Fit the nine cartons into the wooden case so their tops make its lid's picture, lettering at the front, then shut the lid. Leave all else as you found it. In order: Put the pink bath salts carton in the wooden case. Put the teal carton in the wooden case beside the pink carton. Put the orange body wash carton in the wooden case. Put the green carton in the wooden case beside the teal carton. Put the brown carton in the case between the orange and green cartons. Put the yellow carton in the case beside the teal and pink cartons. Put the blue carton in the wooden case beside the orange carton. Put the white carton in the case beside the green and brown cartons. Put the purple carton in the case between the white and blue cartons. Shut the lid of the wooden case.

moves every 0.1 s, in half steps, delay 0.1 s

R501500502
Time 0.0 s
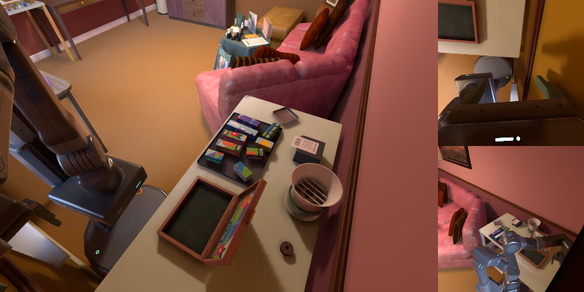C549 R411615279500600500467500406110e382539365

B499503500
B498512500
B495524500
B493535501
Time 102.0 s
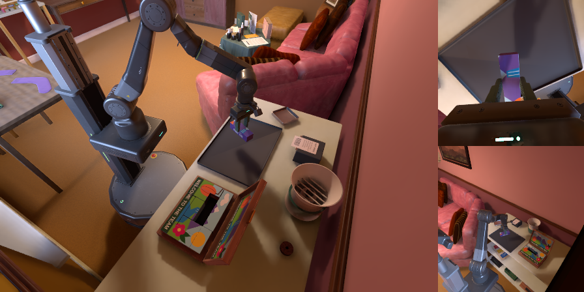C549 R525671420500600501417500444038e453558439

R445490367498558501500
R445490369498558501500
R445490369499556498500
R447492368500556500500
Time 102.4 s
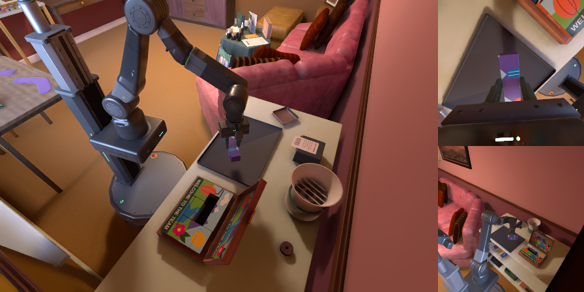C549 R514670392500600500401500483038e448556426

R447492366498558501500
R447492368498556501500
R447492368498552501500
R446496371500544500500
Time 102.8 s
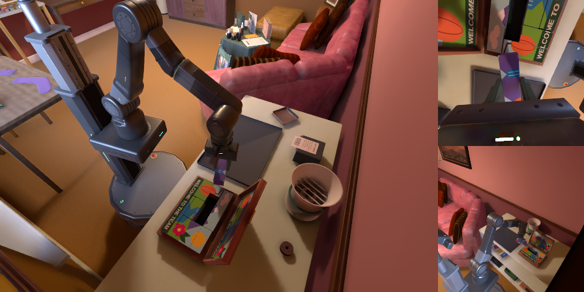C549 R503668364500600500403500524038e445557413

R449502378500532500500
R458510400498518501500
R471518430
R485520463
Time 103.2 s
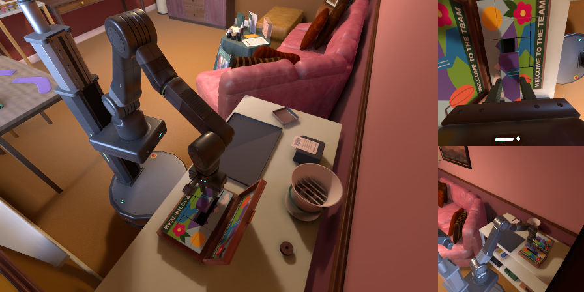C549 R492669338500600501412500547038e443561399

R495518487
R500514500
R499508503
hold
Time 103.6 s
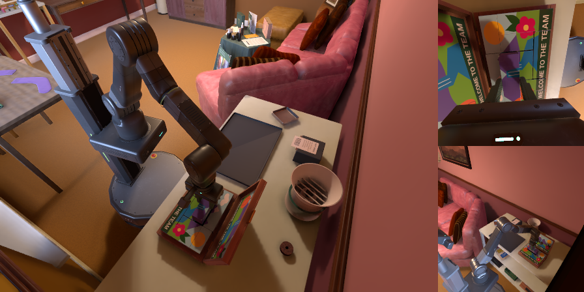C549 R491674333500600500412500548038e444564395

hold
hold
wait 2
R500496506
hold
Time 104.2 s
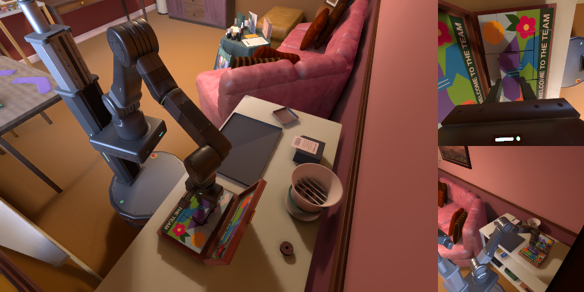C549 R490674333500600500412500547038e445564395

hold
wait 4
R498502501
R498506501
R498508501
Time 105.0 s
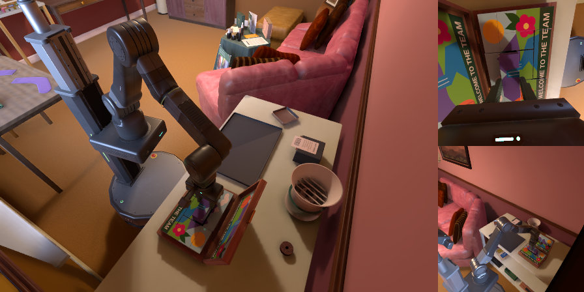C549 R491674333500600500412500547038e445564395

R501510502
R499512503
R499512503
hold
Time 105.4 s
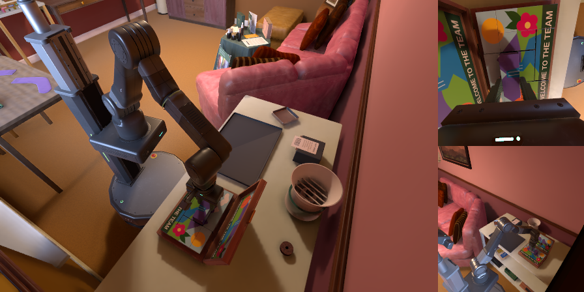C549 R491677333500600500412500547038e446565394

R499500503
hold
hold
R499508503
R498518501
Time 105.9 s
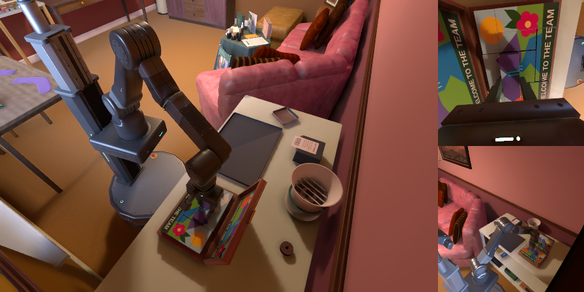C549 R491678333500600500412500547038e446566394

R498522501
R499518503
R499512503
R501506502499502498510
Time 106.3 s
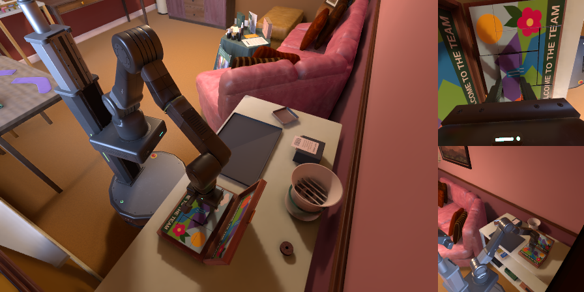C549 R491683333500600500412500547038e448568393

R498502501499502498504
R499500503500500500500
R499498503
hold
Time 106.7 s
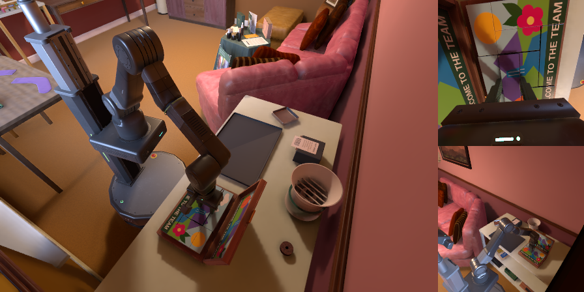C549 R491684333500600500412500548047e448568392

hold
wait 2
R498482501
R500464500500498500513
R507436497498486496500
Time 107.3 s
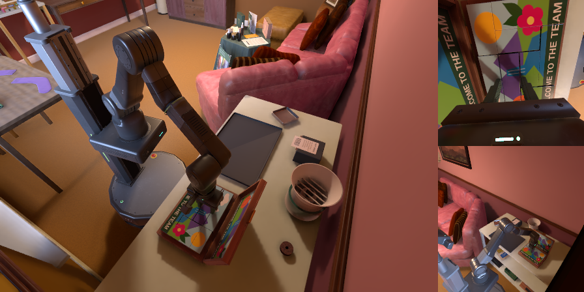C549 R491683333500600500412500548042e448568393

R518414490495468493500
R528408480492442490500
R540416472486418488500
R549426467481406486500
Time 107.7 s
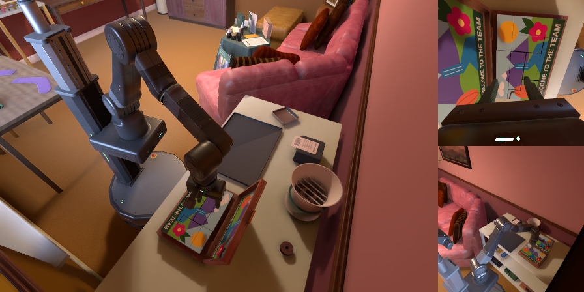C549 R494667331505600497403505526055e443563396

R553430465478404488500
R554434462476406488500
R556434462473406492500
R557432459469408493500
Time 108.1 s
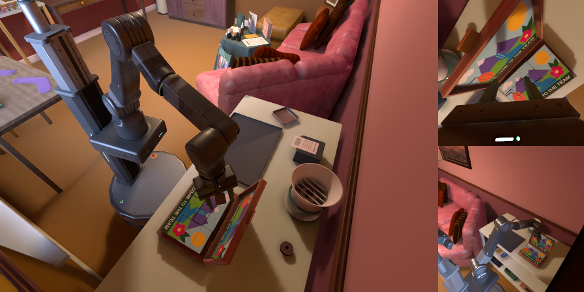C549 R506652323518598490411512457055e442561397

R557432461470418495500
R553442465479444496500
R546456470488472498500
R532480478
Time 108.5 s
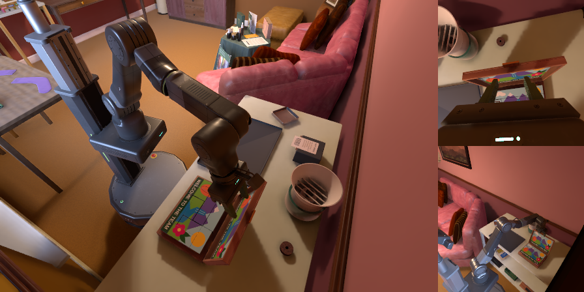C549 R518639314529595485449502414055e444564395

R519500488497498499500
R507508495
R500506500
R499502503
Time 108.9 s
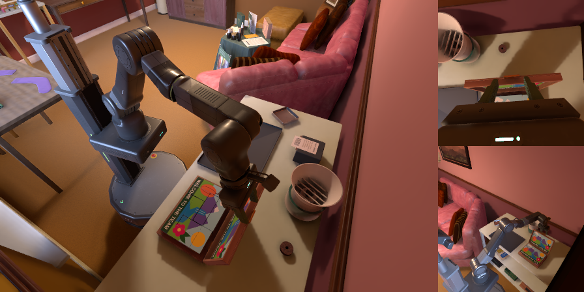C549 R523637311530594484453500412055e448568392

hold
hold
R500506500
R504514498
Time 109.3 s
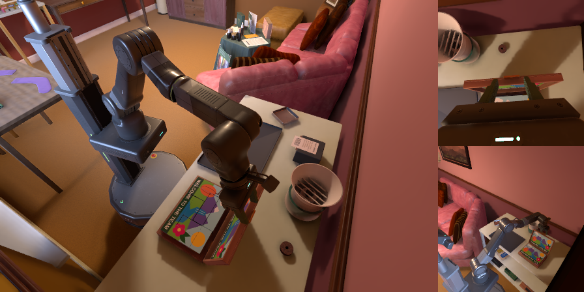C549 R523638311530594484453500412055e448568392

R506522498
R507522497
R506520498
R504514498
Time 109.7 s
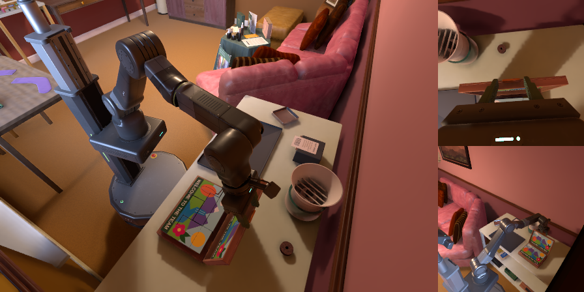C549 R524643310530594484452500412055e449570391

R501506502
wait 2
R499496503500500500497
R499498503
hold
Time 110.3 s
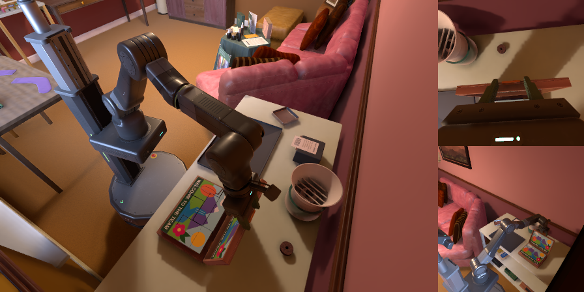C549 R525645309530594484452500412055e450571390

hold
R499498503500500500497
hold
R499498503500500500497
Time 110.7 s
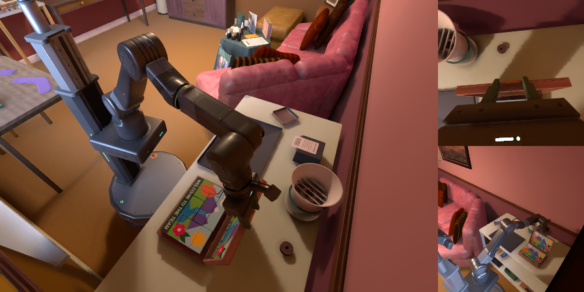C549 R525645309530594484452500412049e450571390

hold
R498498501500500500497
hold
R499498503500500500497
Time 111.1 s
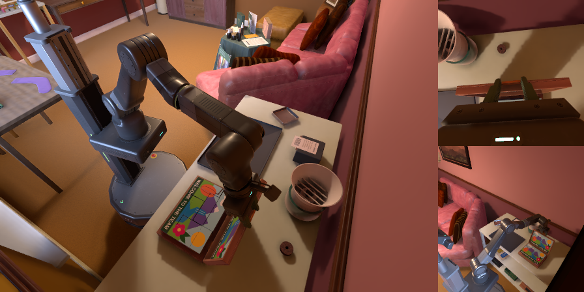C549 R525645309530594484452500412043e450571390

hold
R499496503500500500497
hold
hold
R492492506
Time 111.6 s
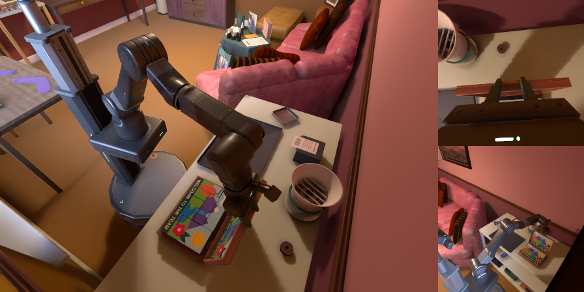C549 R525645309530594484453500412040e450571390

R481488512499500498500
R464480522497500497500
R448476530
R432476539498502496500
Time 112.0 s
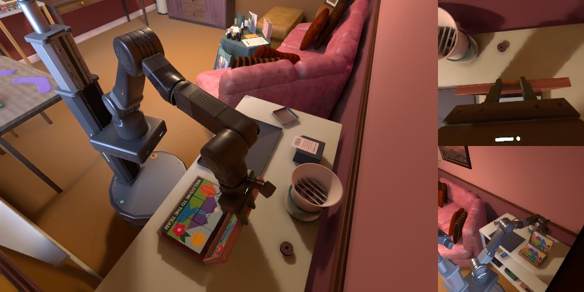C549 R521643311531594483453500412040e447567393

R421482544498500496500
R412490550498500496500
R412500550498500496500
R412512550498500496500
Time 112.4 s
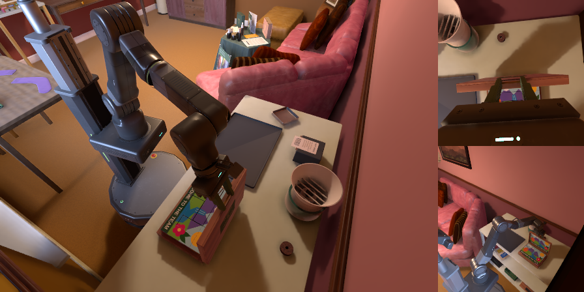C549 R505639320534592482452500412040e434555402

R416520548498500496500
R418532547498500496500
R422540546498500496500
R425550544498500496500
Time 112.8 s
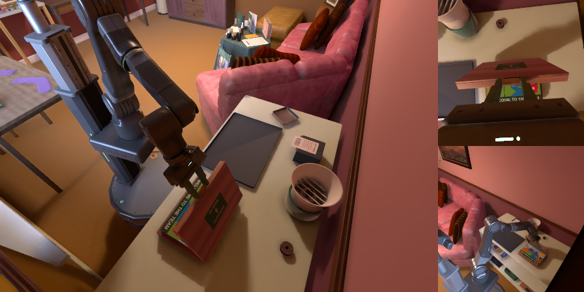C549 R487643329537591480453500412040e421547411

R432558539498500496500
R437566537498500496500
R445574534498500496500
R453580528498500496500
